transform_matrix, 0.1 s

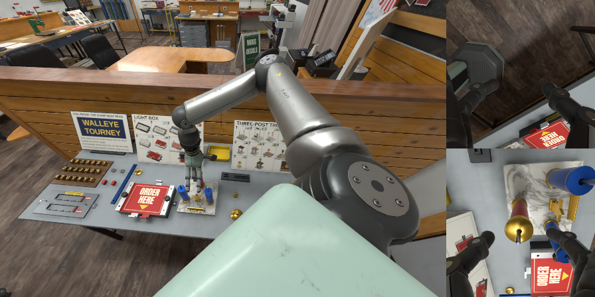R 488 -201 181, -1 -1 -100, -73 68 0, 66, tips 0 -43 144, 23 102 129, 0 41 146, -23 103 129. L 421 423 223, 0 0 -100, 100 4 0, 56, tips 0 37 145, 23 -95 136, 0 -36 147, -23 -95 136. Base. Camera 117 -48 780, 51 -42 -75, -63 -77 0
right matrix: -0.679 -0.734 -0.008 0.488 -0.734 0.679 -0.012 -0.201 0.014 -0.002 -1.000 0.181; gripper: 0.066; thumb: 0.000 -0.043 0.144; index: 0.023 0.102 0.129; middle: 0.000 0.041 0.146; ring: -0.023 0.103 0.129
left matrix: -0.040 0.999 -0.001 0.421 0.999 0.040 -0.003 0.423 -0.003 -0.001 -1.000 0.223; gripper: 0.056; thumb: 0.000 0.037 0.145; index: 0.023 -0.095 0.136; middle: 0.000 -0.036 0.147; ring: -0.023 -0.095 0.136
base: 0.000 0.000 0.000

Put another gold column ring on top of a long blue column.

right matrix: -0.780 -0.625 -0.005 0.466 -0.625 0.780 -0.005 -0.223 0.007 -0.001 -1.000 0.197; gripper: 0.067; index: 0.023 0.102 0.130; ring: -0.023 0.102 0.129
left matrix: -0.040 0.999 -0.001 0.421 0.999 0.040 -0.001 0.423 -0.001 -0.001 -1.000 0.223; index: 0.023 -0.099 0.132; middle: 0.000 -0.035 0.147; ring: -0.023 -0.099 0.132
